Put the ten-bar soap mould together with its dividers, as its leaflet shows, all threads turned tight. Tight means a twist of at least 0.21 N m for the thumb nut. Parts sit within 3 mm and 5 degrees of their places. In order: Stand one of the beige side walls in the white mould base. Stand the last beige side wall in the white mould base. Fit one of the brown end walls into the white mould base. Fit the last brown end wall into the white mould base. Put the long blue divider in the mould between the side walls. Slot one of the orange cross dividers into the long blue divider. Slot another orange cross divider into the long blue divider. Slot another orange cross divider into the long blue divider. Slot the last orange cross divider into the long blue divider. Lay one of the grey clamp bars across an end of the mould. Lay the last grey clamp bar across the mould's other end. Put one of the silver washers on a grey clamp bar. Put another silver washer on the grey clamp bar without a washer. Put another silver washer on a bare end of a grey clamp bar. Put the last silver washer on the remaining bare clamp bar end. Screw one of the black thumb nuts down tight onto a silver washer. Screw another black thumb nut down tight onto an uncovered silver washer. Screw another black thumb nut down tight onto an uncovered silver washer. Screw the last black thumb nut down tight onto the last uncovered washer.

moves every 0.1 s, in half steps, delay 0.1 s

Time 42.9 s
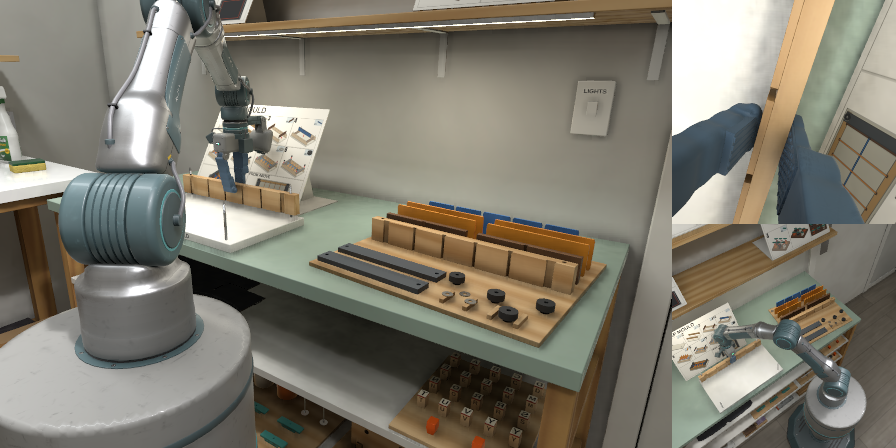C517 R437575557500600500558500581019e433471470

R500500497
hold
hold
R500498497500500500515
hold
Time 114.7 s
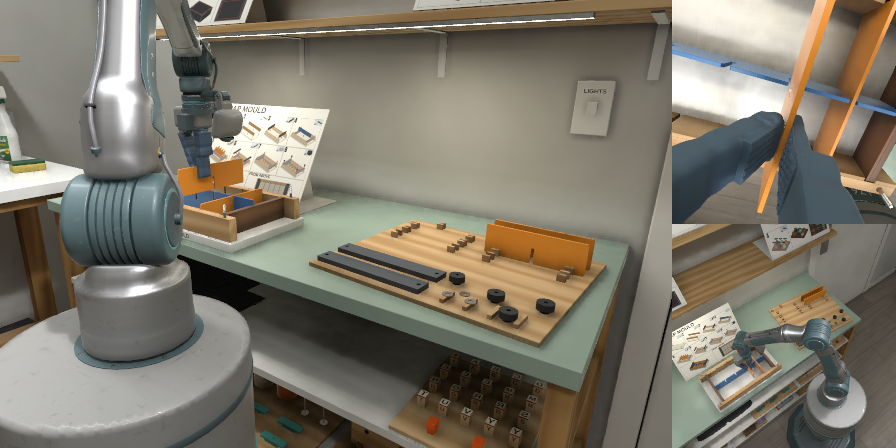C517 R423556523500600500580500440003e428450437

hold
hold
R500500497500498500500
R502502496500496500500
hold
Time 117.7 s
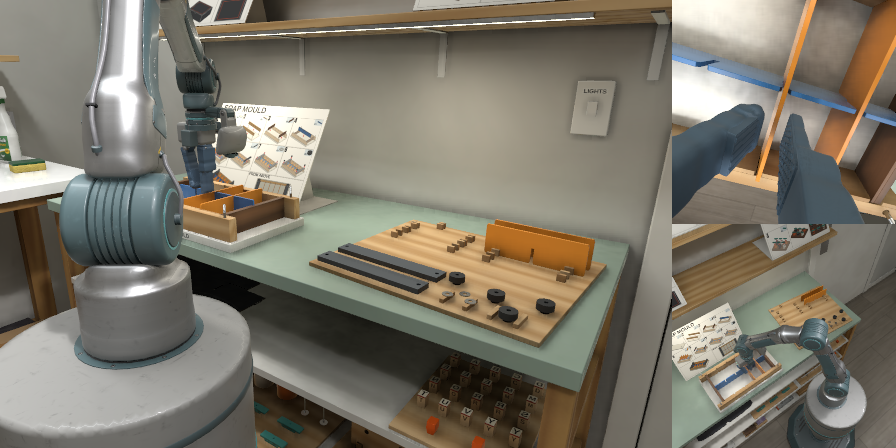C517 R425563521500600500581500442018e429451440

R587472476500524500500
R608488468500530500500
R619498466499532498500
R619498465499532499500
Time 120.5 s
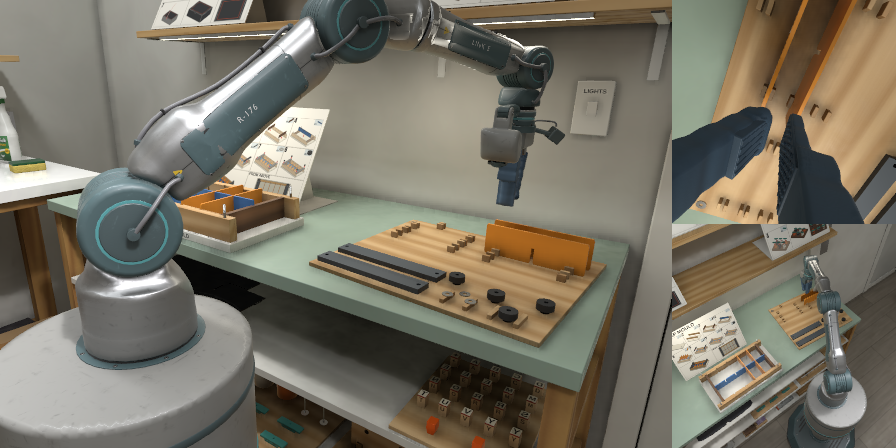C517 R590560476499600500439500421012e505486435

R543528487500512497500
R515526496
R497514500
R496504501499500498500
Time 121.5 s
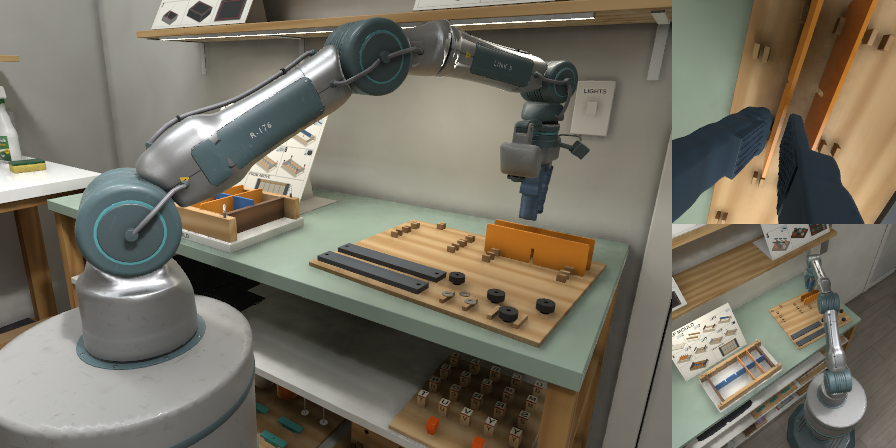C517 R596566475500600500435500424012e510492436

hold
hold
hold
R496512498
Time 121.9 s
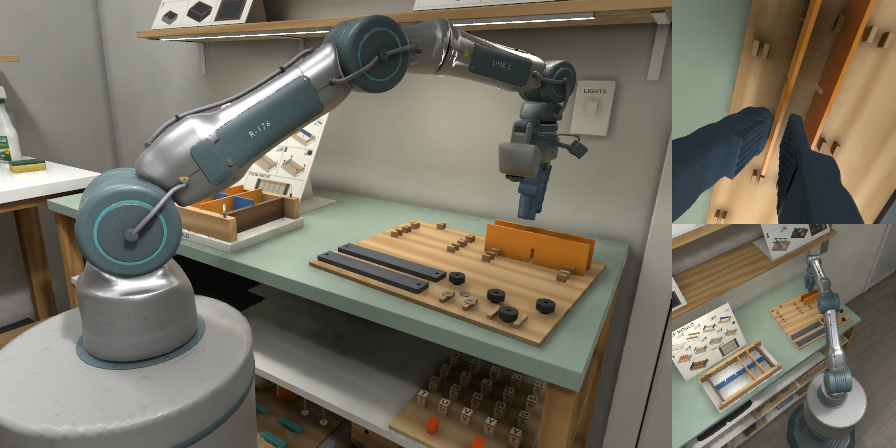C517 R596565475500600500435500424012e510491436

R496528498
R496540498
R496538498
R496532498
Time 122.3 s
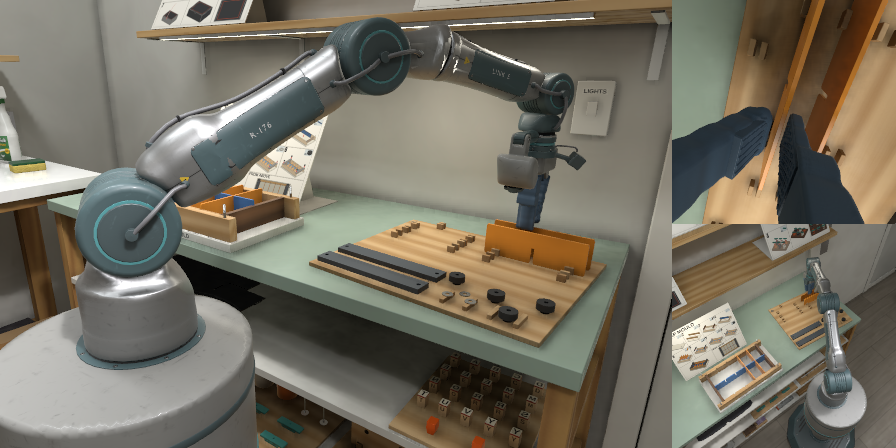C517 R595573475500600500435500424012e510492436

R496520498502500499488
R499510498
hold
hold
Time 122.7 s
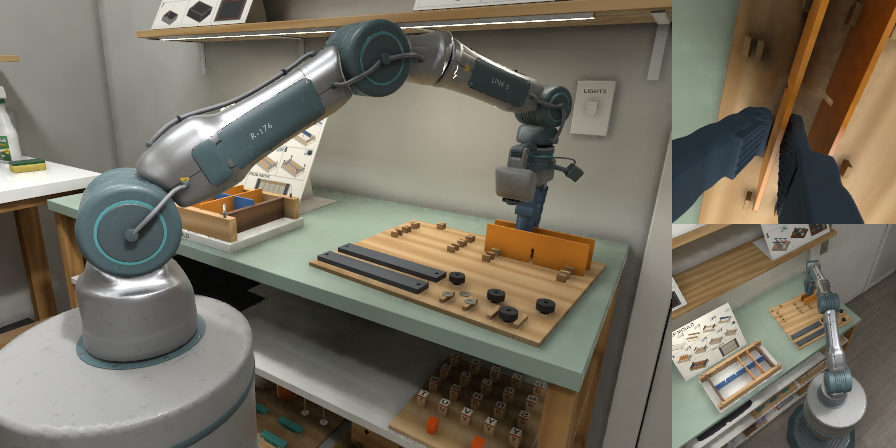C517 R596576475500600501435501424003e510493436

R496496498
hold
R495492497
R495476497
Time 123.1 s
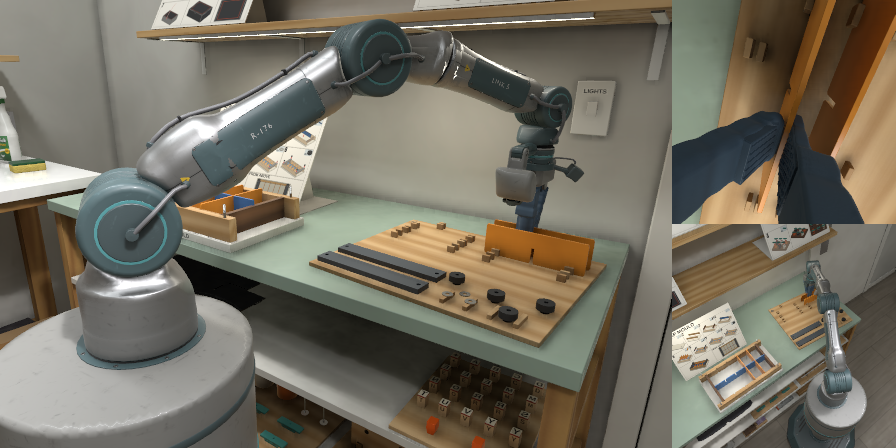C517 R596576475500600501435501424003e510492436

R495454497
R496428498
R492414499
R472424508500494500500
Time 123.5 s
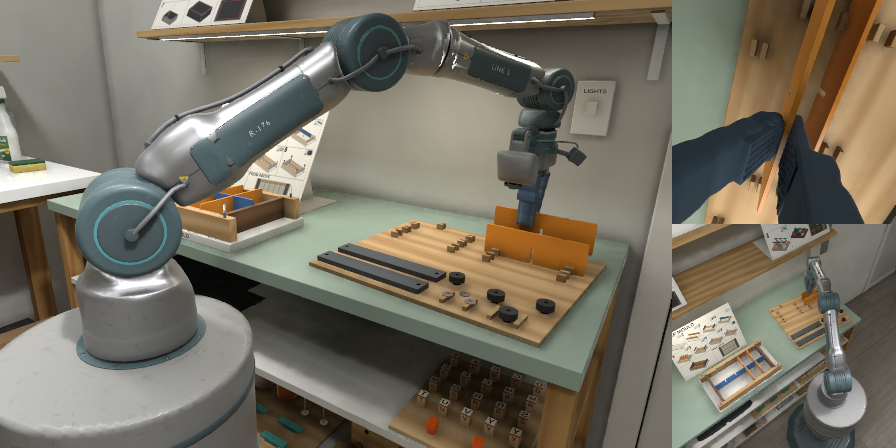C517 R595564475500600501435501424003e509490435

R445446516500486500500
R411470525500478500500
R390482531500474500500
R379488534498470501500
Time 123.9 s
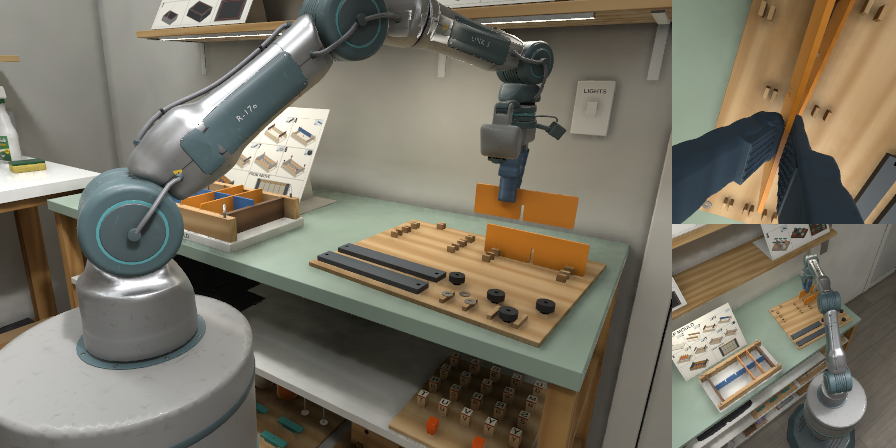C517 R583557479500600501443501418003e501480435

R378488537498470501500
R379488535501470502500
R379488535501470502500
R377488535501470502500
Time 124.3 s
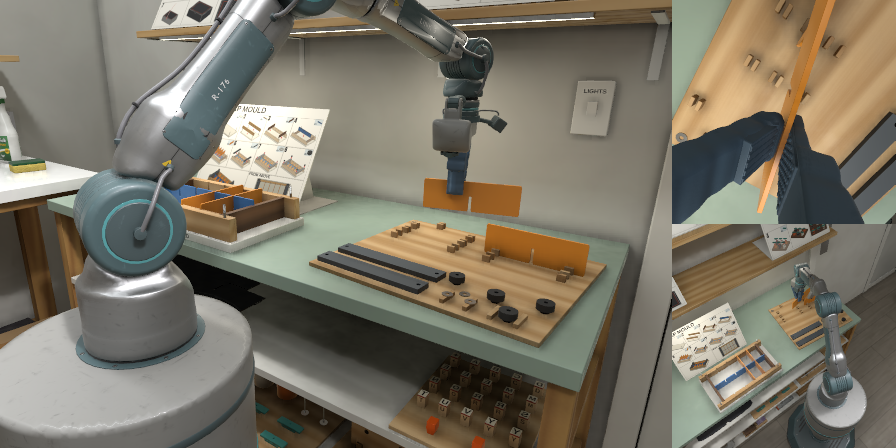C517 R556555487501600501465501406003e480463435

R377488536499470503500
R379488536501470502500
R379488536501470502500
R379488535500470502500
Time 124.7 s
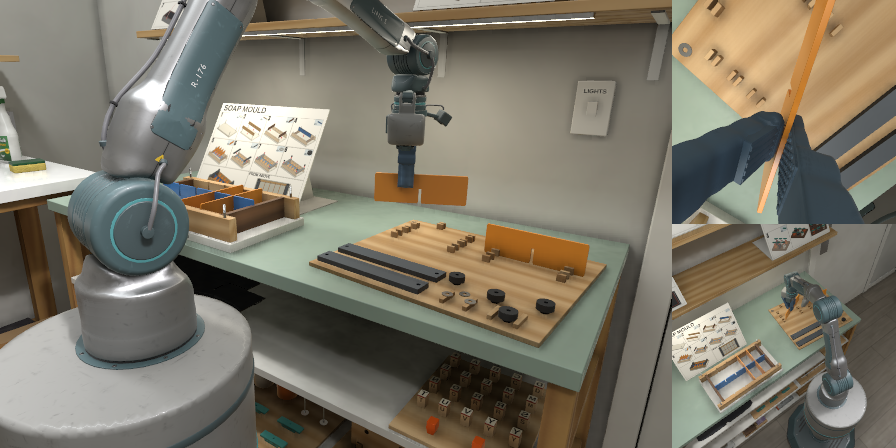C517 R531554495500600500485500401003e466456433

R378488536500470500500
R379490536500470502500
R379490535500468502500
R379490536500470502500
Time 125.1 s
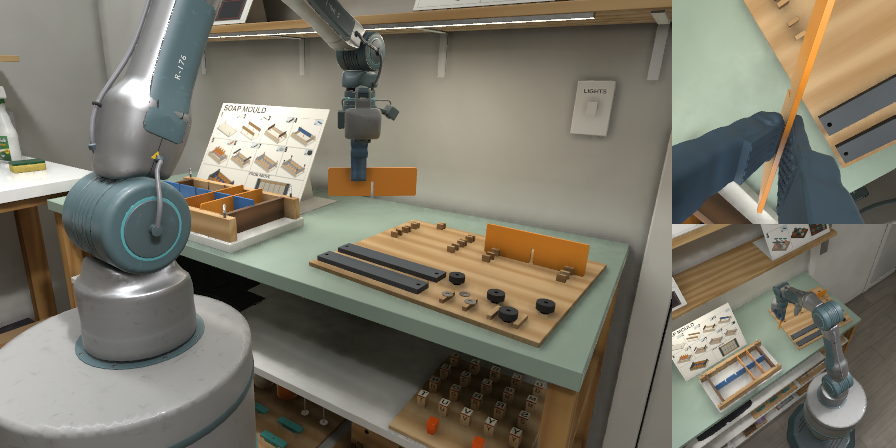C517 R507552502500600500507500400003e454451432

R379488538500470502500
R378490537502470502500
R380492536502470502500
R379494535501470502500
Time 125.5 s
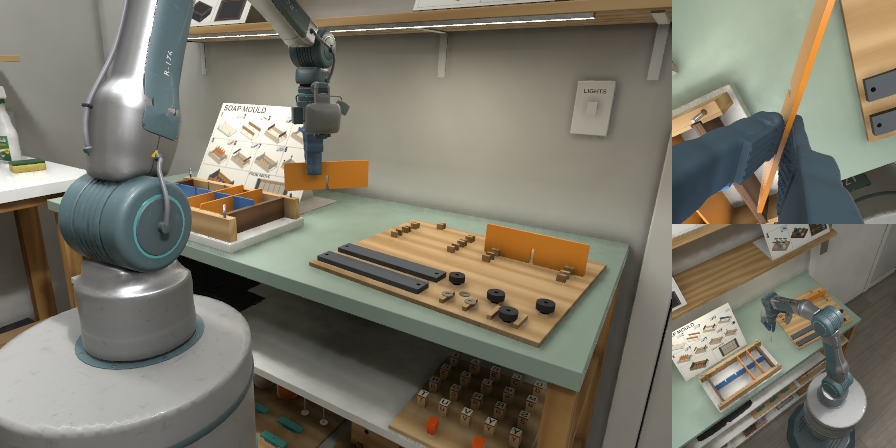C517 R485551509500600500526500403003e447449431

R379496537499470502500
R379498538499468502500
R381498537500470500500
R381496536502470501500
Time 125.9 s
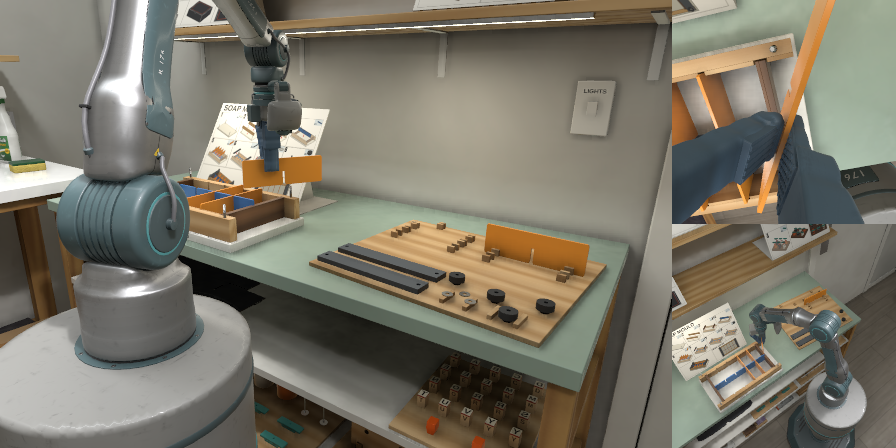C517 R458551517501600500548499413003e438449432

R379496536501470503500
R380496538501470503500
R380498538500470503500
R381498539502470501500
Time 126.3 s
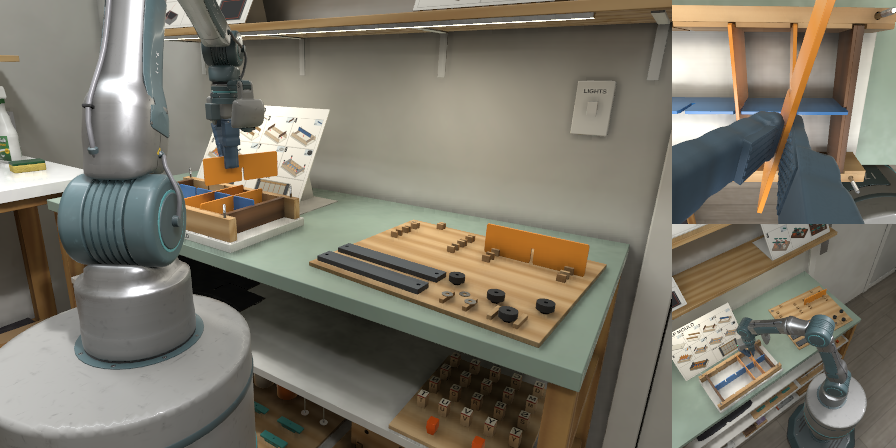C517 R433551525501600500566499425003e431450437

R383500536502470501500
R394506534501472501500
R413514526500478503500
R450522515500488503500
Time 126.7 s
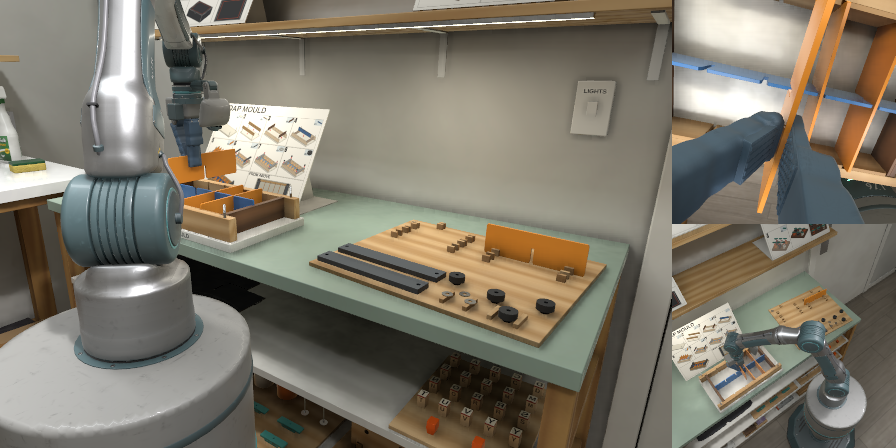C517 R413552531501600500578499438003e426452442

R482526506501496502500
R500518500
hold
hold
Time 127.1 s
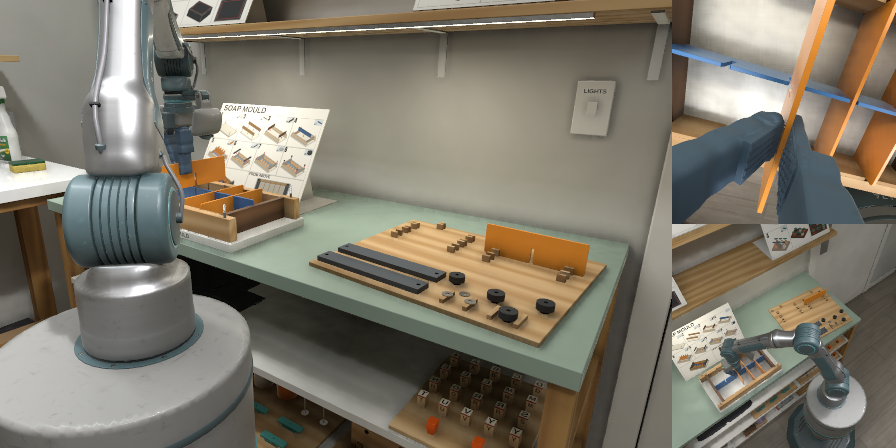C517 R409556532500600500580500440003e423454446

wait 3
R505498496
hold
R505496496
hold
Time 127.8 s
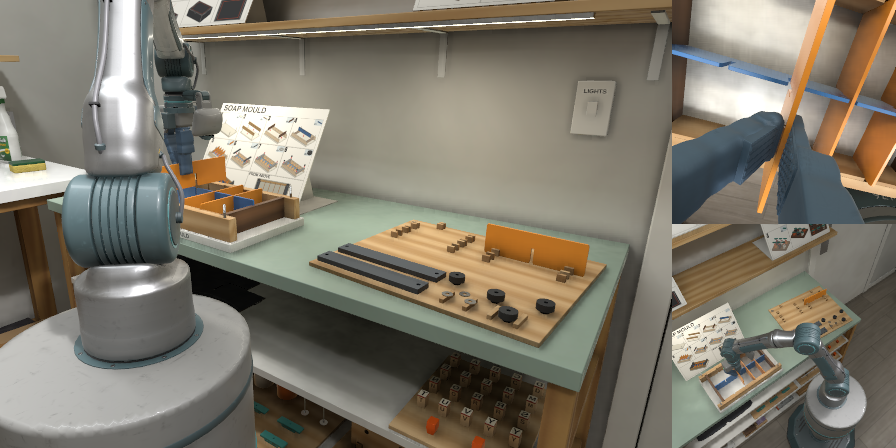C517 R409557532500600500580500440003e423454446

hold
R502500499500498500500
R500500497500496500500
R500500497
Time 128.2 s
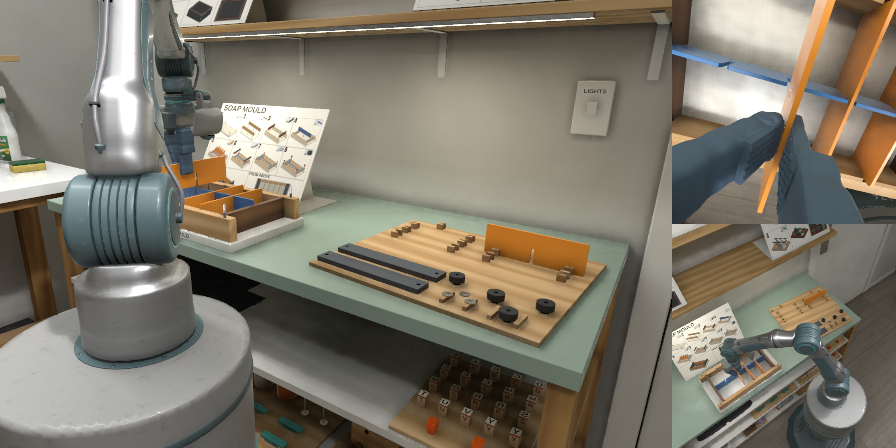C517 R410557532500600500581500441003e423454446

R500498497500498500500
R502502496
R502508496
R500516497
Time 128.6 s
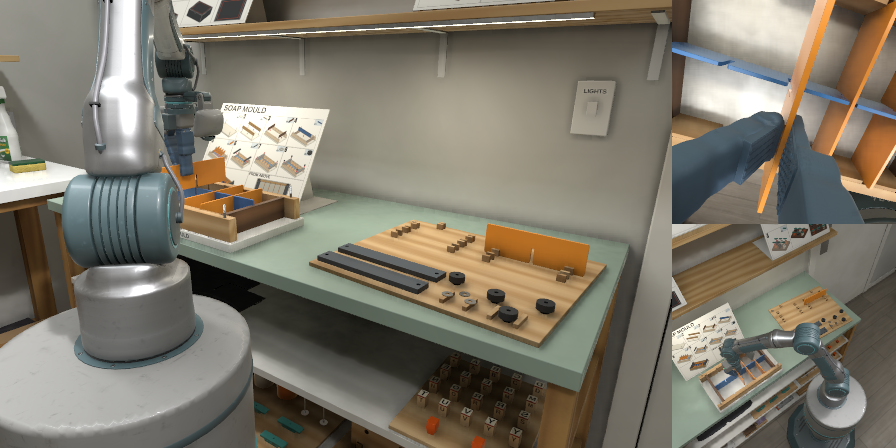C517 R410558532500600499582499442003e423455446

R502520499
R502526499
R502534496
R500546497
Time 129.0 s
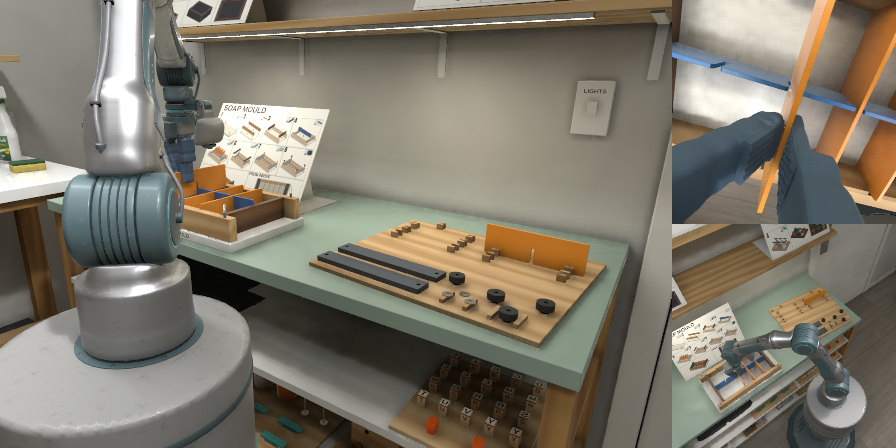C517 R410564532500600500581500442003e423456449

R500550497
R500540497
R502526496
R502510496
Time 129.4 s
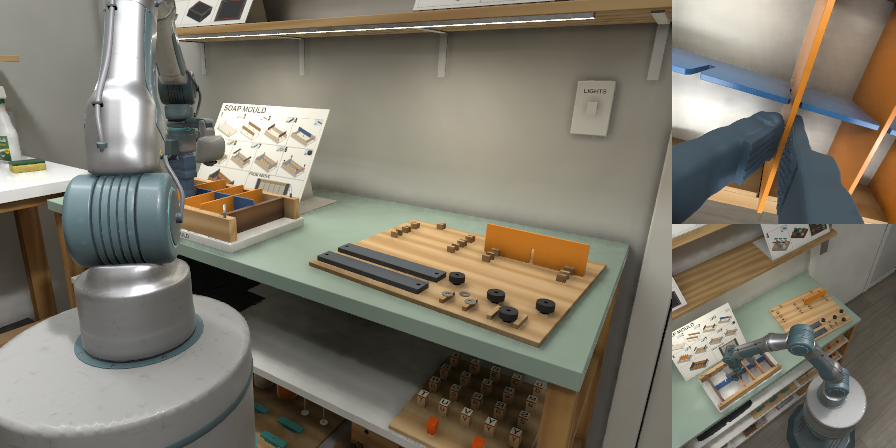C517 R410573532500600499581499442003e422458452

hold
hold
R500498497500500500512
hold
hold
